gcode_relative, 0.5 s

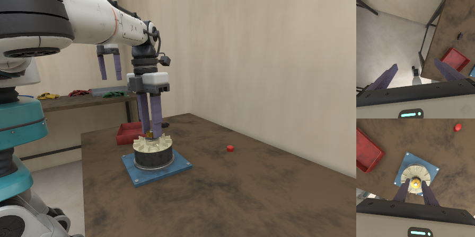R 299 -422 107, 0 0 -100, -9 -100 0, 42. L 500 80 239, 0 0 -100, 0 -100 0, 128. Base. Camera -35 -801 292, 74 61 -29, 63 -78 -5

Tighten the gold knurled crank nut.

T1 G91 G1 X-0.4 Y0.3 Z0.1 A0.2 B0.2 C59.7 S42.0
